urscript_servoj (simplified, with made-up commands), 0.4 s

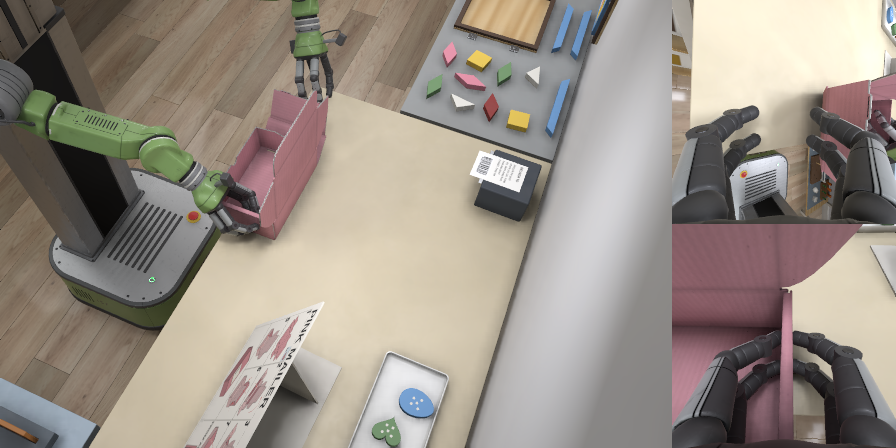R joints -14 -41 67 50 -11 -33 124, 547 -119 33, 76 3 -64, 4 -100 0, 4, tips 19 -6 144, 18 14 144, -18 13 144, -18 -8 142. L joints 27 -18 68 34 68 -95 94, 534 254 67, 38 -51 -77, 1 -83 55, 56, tips 18 36 147, 18 -36 146, -18 -36 146, -18 36 146. Torso joints 781. Base. Camera 971 -721 1179, -19 50 -85, 92 39 2
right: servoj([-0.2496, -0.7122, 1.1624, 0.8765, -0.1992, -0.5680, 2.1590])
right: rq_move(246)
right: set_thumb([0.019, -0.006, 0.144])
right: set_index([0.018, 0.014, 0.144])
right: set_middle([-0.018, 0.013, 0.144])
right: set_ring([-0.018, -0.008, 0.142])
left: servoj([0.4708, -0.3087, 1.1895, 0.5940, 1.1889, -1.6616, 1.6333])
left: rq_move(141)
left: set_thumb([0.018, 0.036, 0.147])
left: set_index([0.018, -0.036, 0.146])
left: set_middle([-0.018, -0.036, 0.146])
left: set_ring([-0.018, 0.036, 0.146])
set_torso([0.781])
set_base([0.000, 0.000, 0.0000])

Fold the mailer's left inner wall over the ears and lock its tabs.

right: servoj([-0.2477, -0.7070, 1.1358, 0.8766, -0.2319, -0.5318, 2.1730])
right: rq_move(255)
right: set_thumb([0.019, 0.004, 0.139])
right: set_index([0.018, 0.003, 0.140])
right: set_middle([-0.018, 0.000, 0.139])
right: set_ring([-0.018, 0.002, 0.138])
left: servoj([0.3902, -0.3108, 1.1463, 0.5458, 1.4232, -1.6003, 1.6439])
left: set_thumb([0.018, 0.037, 0.147])
left: set_index([0.018, -0.036, 0.147])
left: set_ring([-0.018, 0.037, 0.147])
set_base([0.000, 0.000, 0.0001])
